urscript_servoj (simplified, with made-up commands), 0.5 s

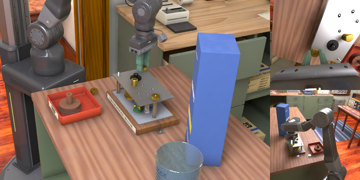R joints -12 30 81 0 69 -167, 556 42 124, 0 0 -100, -1 -100 0, 27. Torso joints 522. Base. Camera 1363 -1047 850, -52 68 -52, 78 63 3
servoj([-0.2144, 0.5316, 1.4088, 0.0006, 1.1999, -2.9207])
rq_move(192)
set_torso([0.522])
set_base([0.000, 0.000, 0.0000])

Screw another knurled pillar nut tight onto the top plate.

servoj([-0.2153, 0.5329, 1.4083, 0.0005, 1.2005, -2.0351])
rq_move(255)
